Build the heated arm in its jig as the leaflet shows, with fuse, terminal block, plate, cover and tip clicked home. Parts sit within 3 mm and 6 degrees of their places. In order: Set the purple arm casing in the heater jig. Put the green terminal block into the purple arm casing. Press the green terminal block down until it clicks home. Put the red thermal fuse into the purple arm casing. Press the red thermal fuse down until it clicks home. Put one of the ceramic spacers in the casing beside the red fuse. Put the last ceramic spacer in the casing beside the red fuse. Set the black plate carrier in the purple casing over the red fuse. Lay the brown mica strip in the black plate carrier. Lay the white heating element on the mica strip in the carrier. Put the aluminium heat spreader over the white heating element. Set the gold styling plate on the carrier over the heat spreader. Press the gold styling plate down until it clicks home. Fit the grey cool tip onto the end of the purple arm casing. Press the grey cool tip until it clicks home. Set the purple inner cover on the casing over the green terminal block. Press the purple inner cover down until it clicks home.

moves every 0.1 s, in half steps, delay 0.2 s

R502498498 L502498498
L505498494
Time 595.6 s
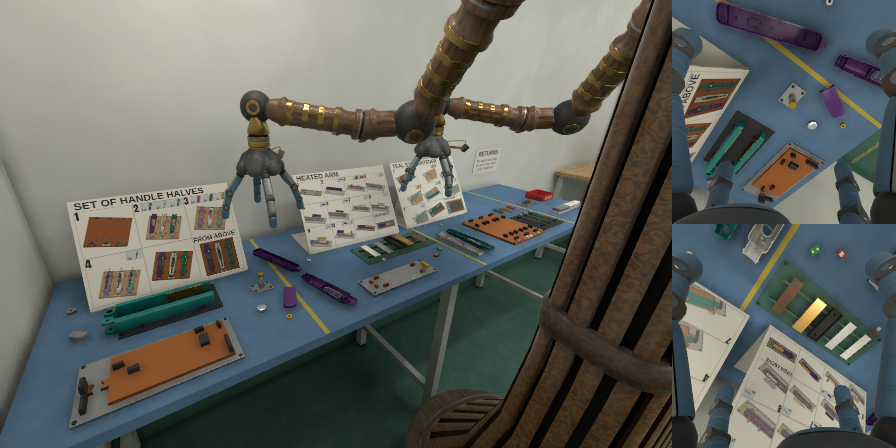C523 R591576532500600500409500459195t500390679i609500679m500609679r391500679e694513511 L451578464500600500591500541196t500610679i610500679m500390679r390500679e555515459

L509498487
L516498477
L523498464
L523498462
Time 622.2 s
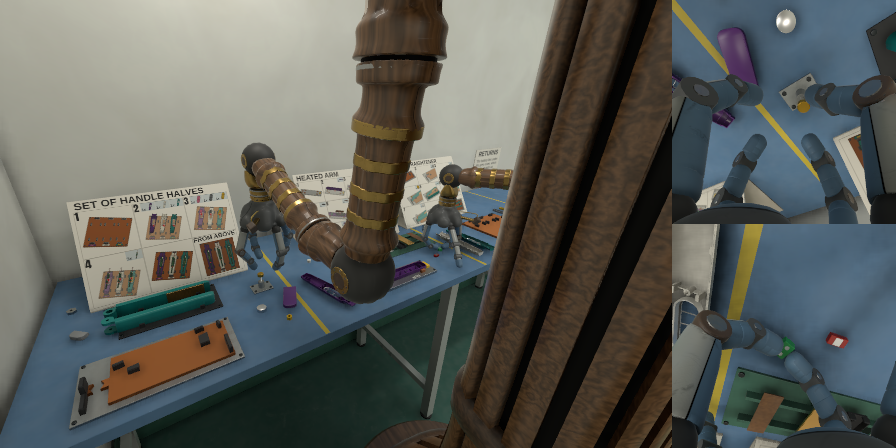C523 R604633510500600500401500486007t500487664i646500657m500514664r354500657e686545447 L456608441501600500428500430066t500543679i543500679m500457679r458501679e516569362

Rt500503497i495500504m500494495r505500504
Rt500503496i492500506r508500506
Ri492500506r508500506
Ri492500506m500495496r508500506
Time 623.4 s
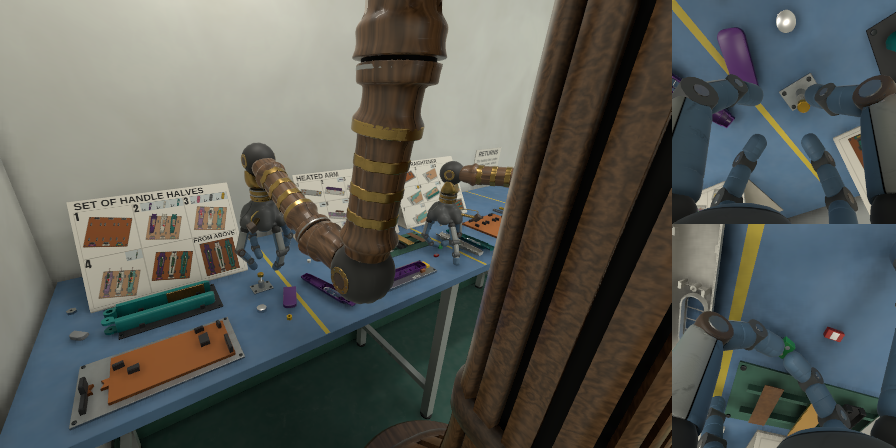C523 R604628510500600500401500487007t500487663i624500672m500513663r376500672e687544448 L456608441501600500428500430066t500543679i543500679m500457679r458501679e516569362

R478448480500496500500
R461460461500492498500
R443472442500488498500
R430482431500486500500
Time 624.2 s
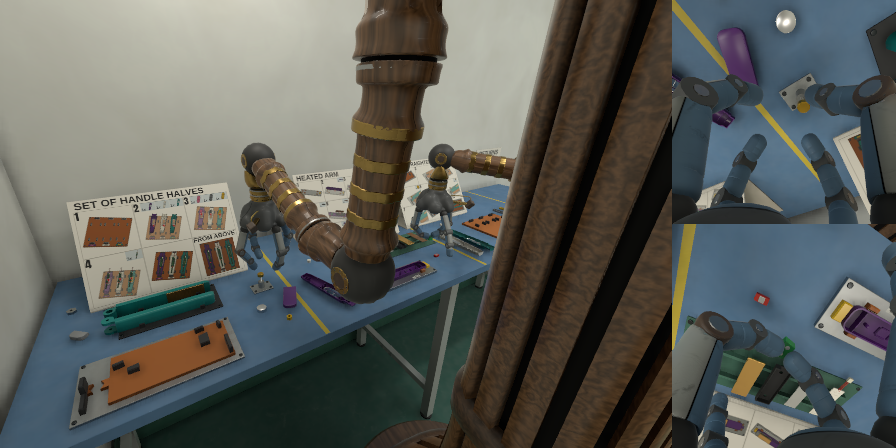C523 R584614491500600500404500472007t500487663i622500674m500513663r378500674e680546451 L456608441501600500428500430066t500543679i543500679m500457679r458501679e516569362

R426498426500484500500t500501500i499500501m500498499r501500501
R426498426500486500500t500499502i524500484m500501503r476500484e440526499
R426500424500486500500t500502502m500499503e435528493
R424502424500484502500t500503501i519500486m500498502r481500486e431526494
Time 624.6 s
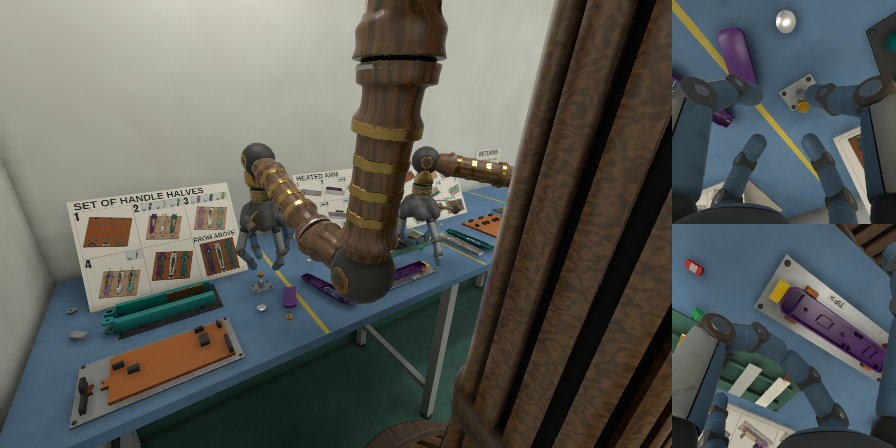C523 R565614473501600500408501460001t500489662i634500667m500509662r366500667e668551453 L456608441501600500428500430066t500543679i543500679m500457679r458501679e516569362

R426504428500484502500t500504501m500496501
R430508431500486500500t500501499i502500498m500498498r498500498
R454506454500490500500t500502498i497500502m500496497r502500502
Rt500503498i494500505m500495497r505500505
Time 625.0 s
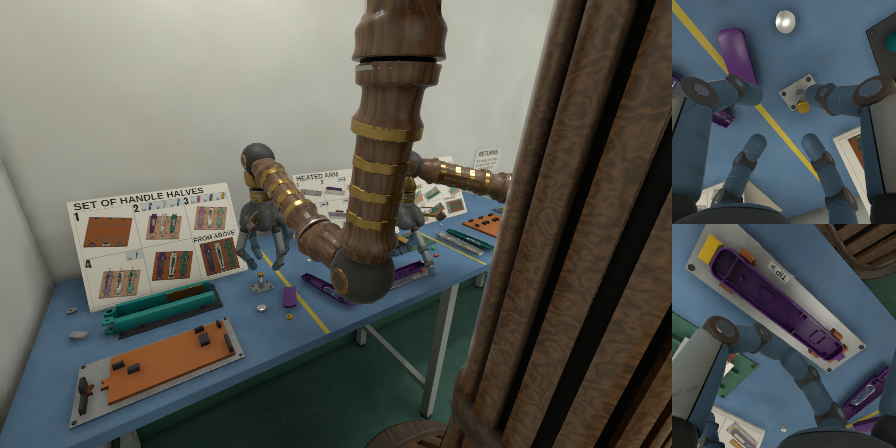C523 R550615459501600501413501450000t500492663i646500658m500508664r354500658e653556451 L456608441501600500428500430066t500543679i543500679m500457679r458501679e516569362

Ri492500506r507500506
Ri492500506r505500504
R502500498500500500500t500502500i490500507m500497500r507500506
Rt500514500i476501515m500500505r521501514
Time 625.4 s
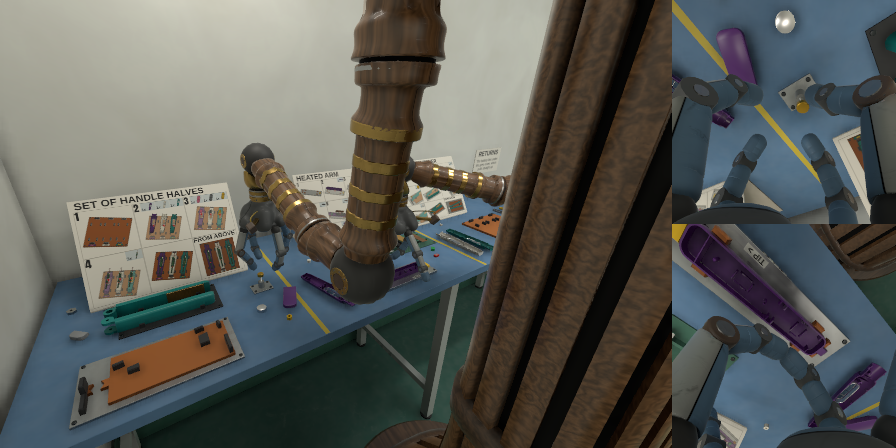C523 R548615457500600500414501449000t500492663i636500665m500508664r361500664e651557451 L456608441501600500428500430066t500543679i543500679m500457679r458501679e516569362

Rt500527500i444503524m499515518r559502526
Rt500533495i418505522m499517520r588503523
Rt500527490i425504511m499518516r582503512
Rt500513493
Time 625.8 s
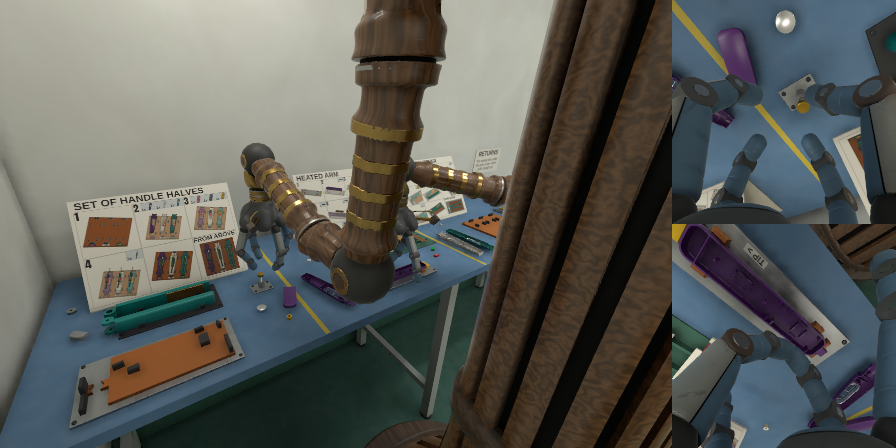C523 R548616457501600500414501449000t500513668i587503689m499524683r413502689e651557451 L455608441501600500428500430066t500543679i543500679m500457679r458501679e516569362

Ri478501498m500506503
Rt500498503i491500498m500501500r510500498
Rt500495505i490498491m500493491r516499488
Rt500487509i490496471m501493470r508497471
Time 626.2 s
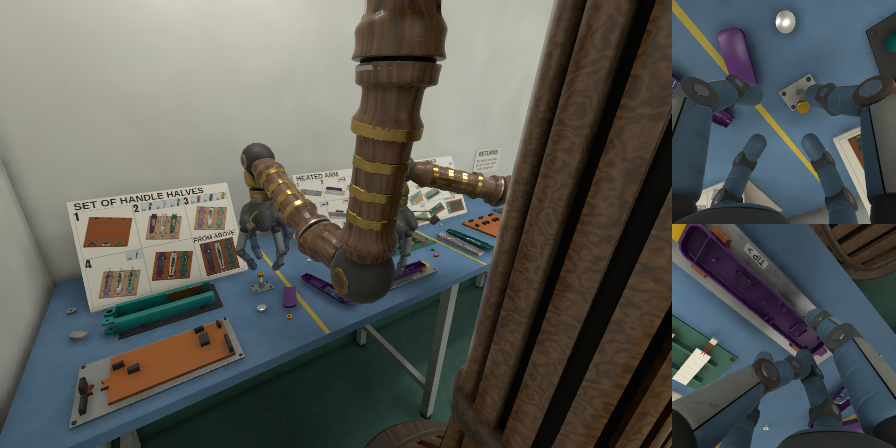C523 R548615457501600500414501449000t500524664i537505690m499534689r467504689e651557451 L456608441501600500428500430066t500543679i543500679m500457679r458501679e516569362

Rt500480513i498496451m501497451r497497451
Rt500483511i506497457m501504452r488498459
Rt500486509i510498473m501501469
Rt500493504i505499489m500504488
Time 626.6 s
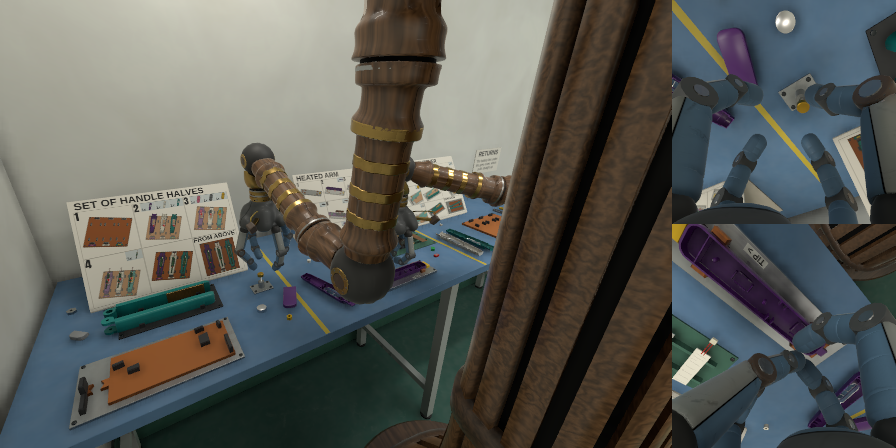C523 R548615457501600500414501449001t500507675i528501644m500528644r473501643e651557451 L456608441501600500428500430066t500543679i543500679m500457679r458501679e516569362

Ri503500496m500504496r496499496
Ri502500498r498499495
R504498502500498500500t500499500
R511498509500496502500
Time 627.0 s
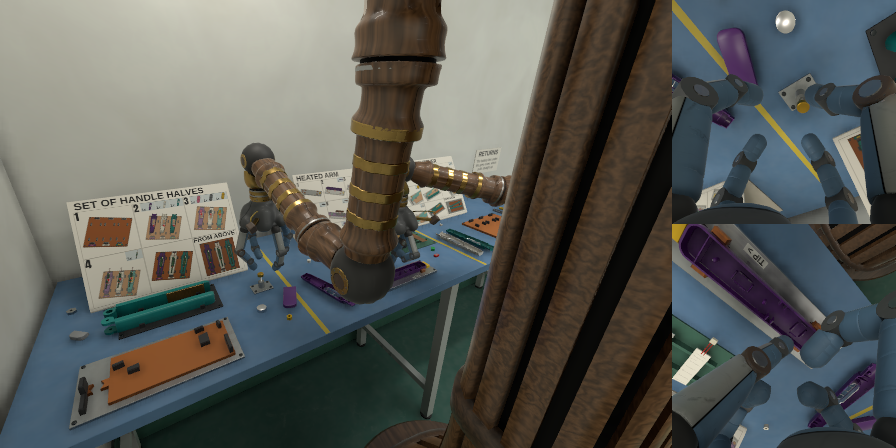C523 R548615457501600500414501449014t500500679i534500633m500534632r466500634e651557451 L456608441501600500428500430066t500543679i543500679m500457679r458501679e516569362

R522500520500490502500
R535502533500482500500
R546504548498476500500
R559504561498470500500
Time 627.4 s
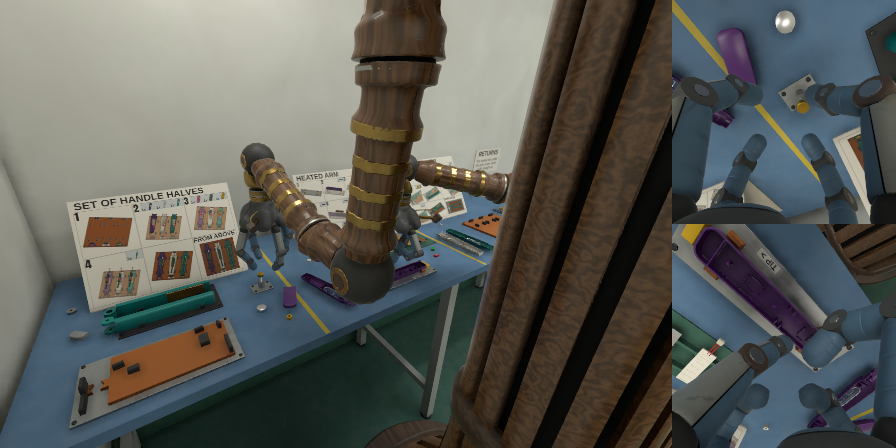C523 R552616461500600501419501442015t500500679i535500632m500534632r466500632e656554455 L455608441501600500428501430066t500543679i543500679m500457679r458501679e516569363

R568504569500466500500e564452543
R568504571500464500500e564448541
R568504573500464500500e562444541
R570504573500464500500e557442538
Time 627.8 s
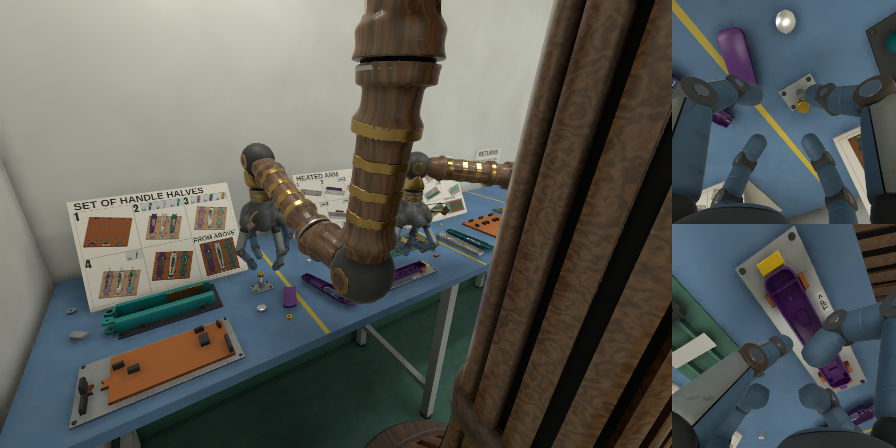C523 R566617476500600500436500423015t500500679i535500632m500534632r466500632e669543465 L456608441501600500428500430066t500543679i543500679m500457679r458501679e516569362

R570504571500464500500e555442534
R568504571500464500500e549442530
R566504571500464500500e544444529
R566504571500464500500e540444525
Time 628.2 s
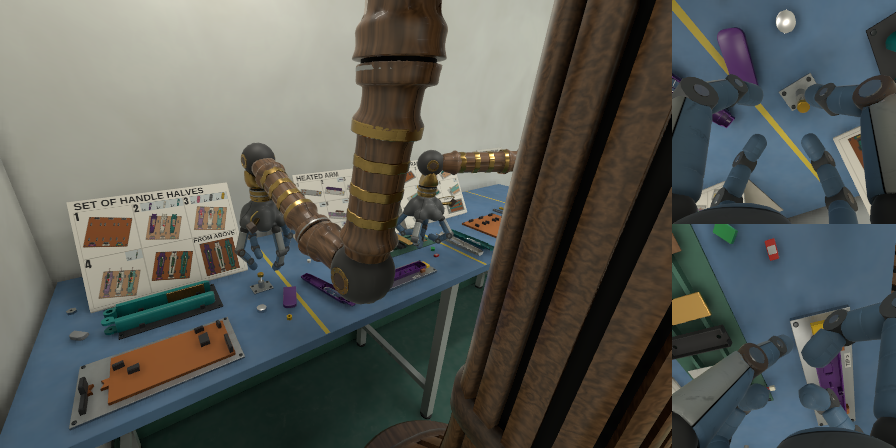C523 R581618492500600500460500408015t500500679i535500632m500534632r466500632e682530472 L456608441501600500428500430066t500543679i543500679m500457679r458501679e516569362

R561504563500468500500
R550502552500474500500
R537500537500480500500
R524498524500488500500
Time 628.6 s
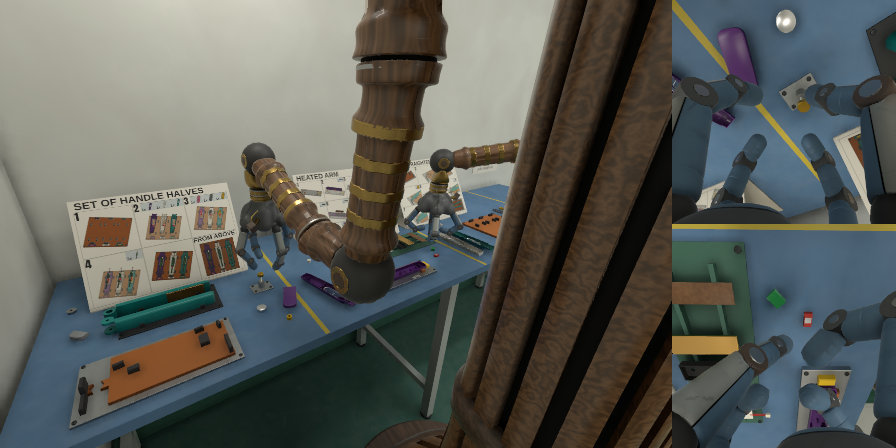C523 R595620506500600500483500401015t500500679i535500632m500534632r466500632e690519476 L456608441501600500428500430066t500543679i543500679m500457679r458501679e516569362

R511498511500494500500
hold
hold
hold
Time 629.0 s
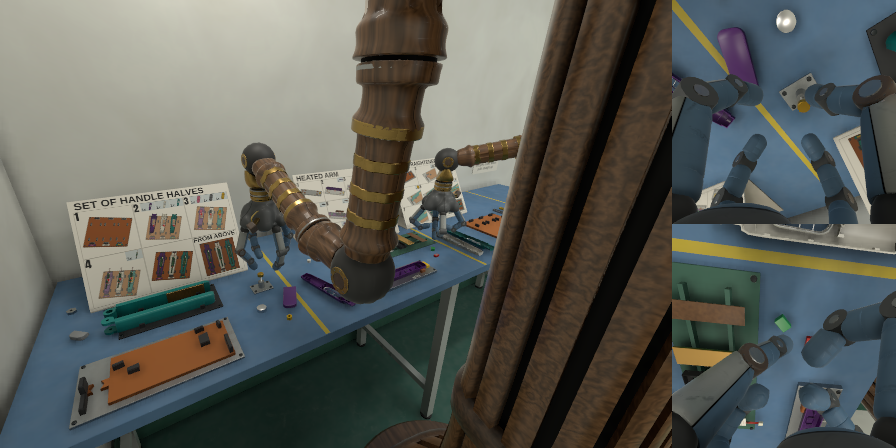C523 R598620510500600500490500401015t500500679i535500632m500534632r466500632e692516477 L456608441501600500428500430066t500543679i543500679m500457679r458501679e516569362

hold
R502506498500504500500
R504514498500510500500
R506524500502520500500
R506530500502524500500
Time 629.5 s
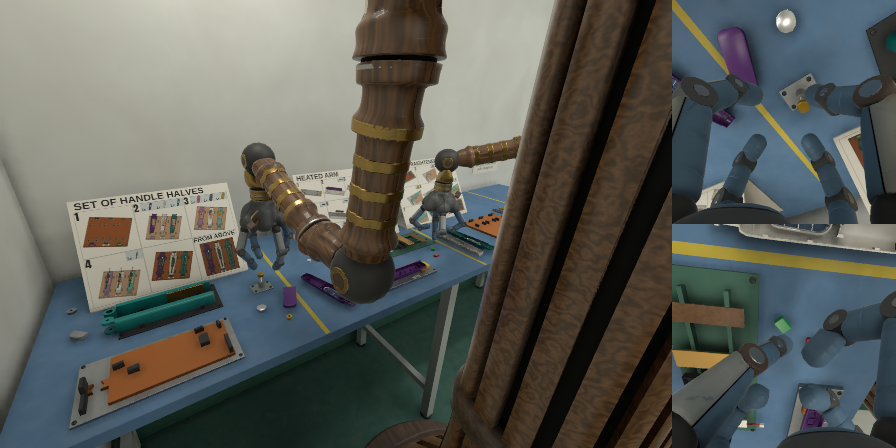C523 R599621510500600499486499401015t500500679i535500632m500534632r466500632e691518476 L456608441501600500428500430066t500543679i543500679m500457679r458501679e516569362

R504526498500516500500
R502518498500506500500
R500512498
R500508498
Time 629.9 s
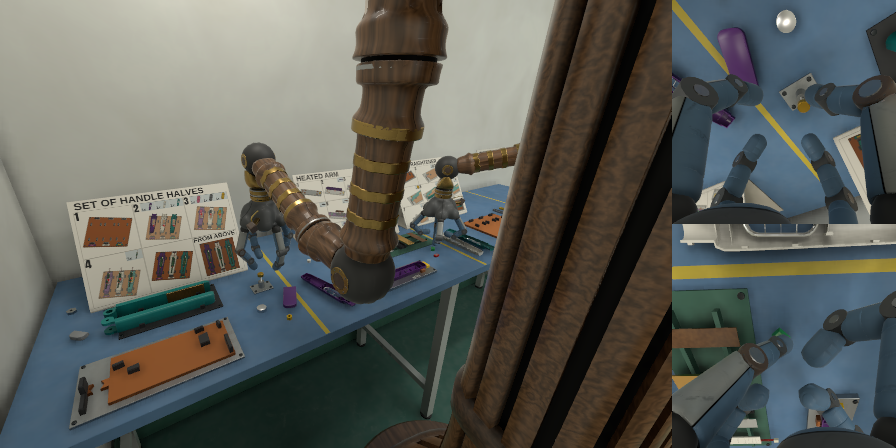C523 R600627510500600500474499403015t500500679i535500632m500534632r466500632e691522473 L456608441501600500428500430066t500543679i543500679m500457679r458501679e516569362

R500504498
hold
Rt500499501
hold
Rt500498501
hold
R504500496
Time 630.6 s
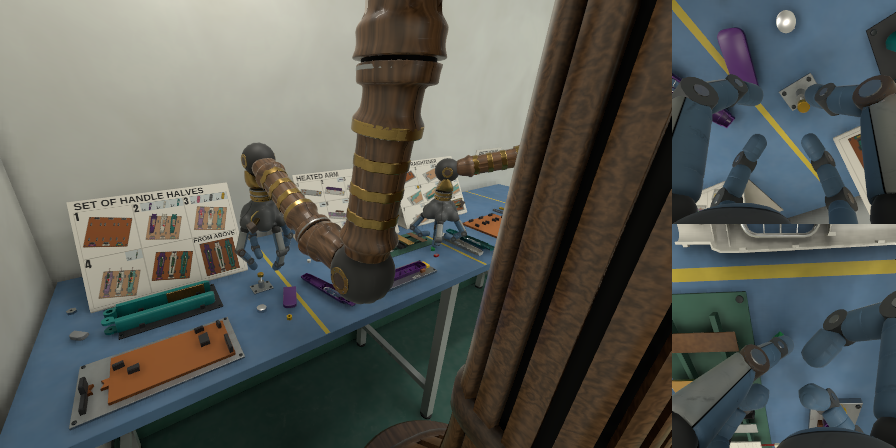C523 R600628511500600500474500403014t500501678i535500632m500534632r466500632e690522473 L456608441501600500428500430066t500543679i543500679m500457679r458501679e516569362

R506500496
R506500496t500497501
R506500496t500497502
R508500497
R508502497t500497502
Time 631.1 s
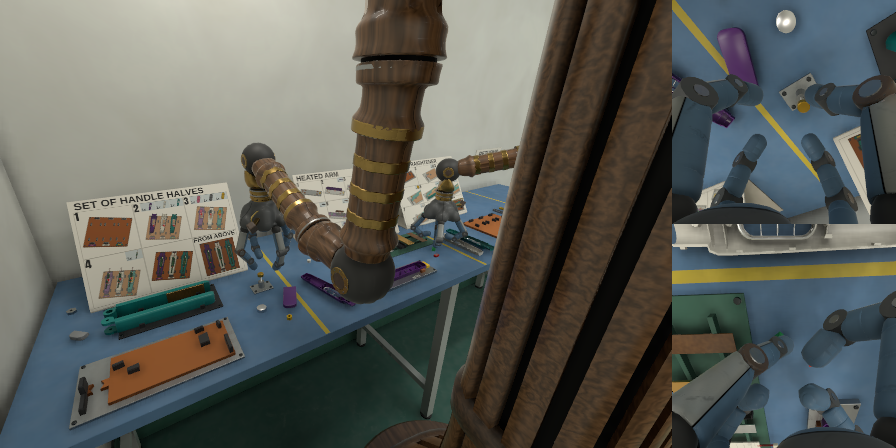C523 R601628510500600500474500403014t500501678i535500632m500534632r466500632e692522472 L456608441501600500428500430066t500543679i543500679m500457679r458501679e516569362

R506502496
hold
Rt500496502
R502502498
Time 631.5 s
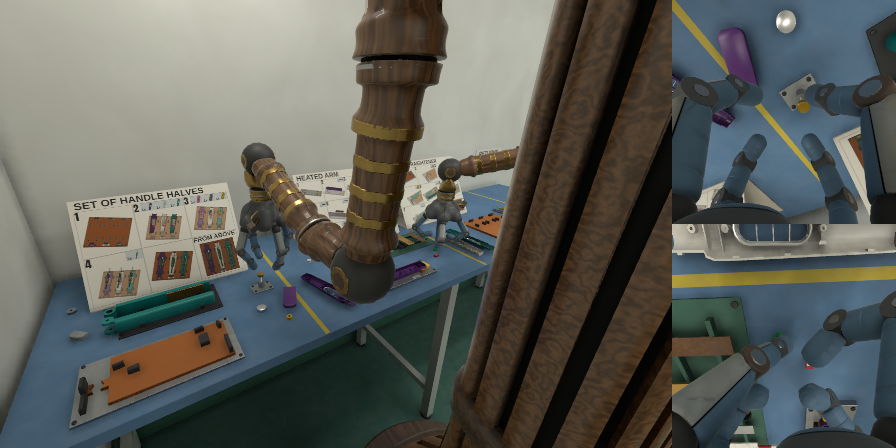C523 R602628510499600500474500403014t500501678i535500632m500534632r466500632e692522472 L456608441501600500428500430066t500543679i543500679m500457679r458501679e516569362

hold
Rt500496502
R502498498
R502492498
R502492498500508500500
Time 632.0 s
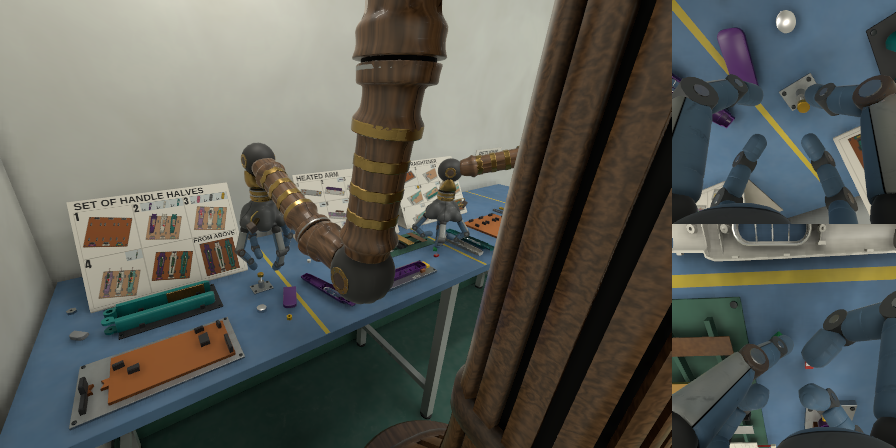C523 R602628510500600500474500403016t500499679i535500632m500534632r466500632e693522472 L456608441501600500428500430066t500543679i543500679m500457679r458501679e516569362

R500494498500518500500t500501500
R496494498500534500500t500502499
R494490500500552500500t500503499
R494488500500568498500t500502499
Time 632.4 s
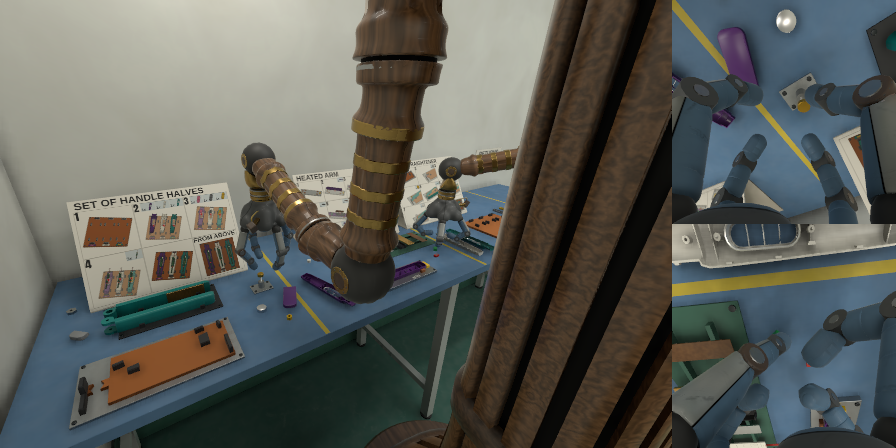C523 R602627510499600500460500408017t500498680i535500632m500534632r466500632e693524470 L456608441501600500428500430066t500543679i543500679m500457679r458501679e516569362

R494488502502580498500e482554455
R494488500500584500500e478560448
R494488500500586500500
R494488500502586498500
